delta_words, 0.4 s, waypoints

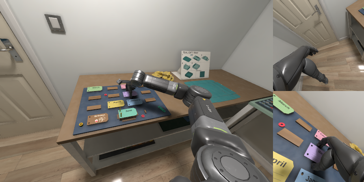R -9 445 535, 0 100 2, -29 -1 96, 69, tips 14 5 124, 24 89 125, 7 89 125, -10 40 66, -22 39 59. L -554 181 -104, 0 100 0, 61 0 -80, 96, tips 15 12 123, 21 -106 124, 4 -106 125, -13 -107 122, -28 -104 102. Base. Head -38 30. Camera 470, 7 61 79, 99 -11 0

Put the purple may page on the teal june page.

R right 0 tipaway 0 close 12t501509500i500492500m500492500r500500499l500500500 L right 0
